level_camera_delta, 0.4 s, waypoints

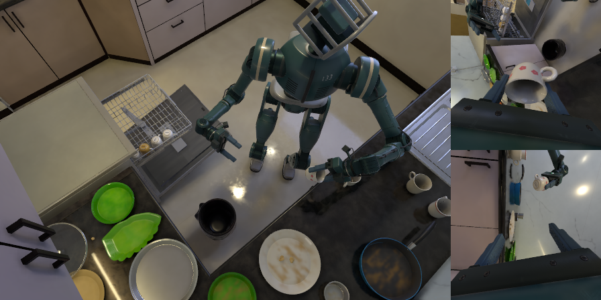R 45 1196 557, 76 1 -66, 21 -95 22, 90. L 371 1130 425, -74 67 5, 63 72 -30, 67. Base. Camera 2158, 0 90 43, 100 0 0

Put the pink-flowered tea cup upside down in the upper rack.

R569448448456474488500 L388484522525478525490
